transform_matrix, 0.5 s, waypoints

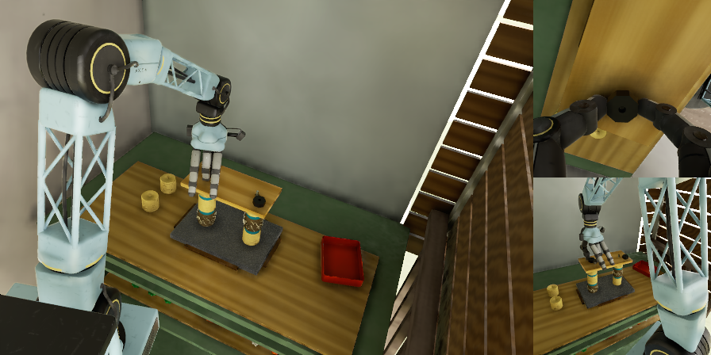R 616 -128 261, 0 0 -100, -99 -11 0, 30, tips 0 -28 175, 30 120 161, 0 26 178, -30 120 161. Camera -344 -345 1062, 77 3 -64, 13 -98 12
matrix: 0.111 -0.994 -0.003 0.616 -0.994 -0.111 0.005 -0.128 -0.005 0.003 -1.000 0.261; gripper: 0.030; thumb: 0.000 -0.028 0.175; index: 0.030 0.120 0.161; middle: 0.000 0.026 0.178; ring: -0.030 0.120 0.161

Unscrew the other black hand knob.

matrix: 0.843 -0.538 -0.003 0.616 -0.538 -0.843 0.008 -0.128 -0.007 -0.005 -1.000 0.262; gripper: 0.015; thumb: 0.000 -0.015 0.171; index: 0.030 0.105 0.171; middle: 0.000 0.004 0.170; ring: -0.030 0.105 0.171
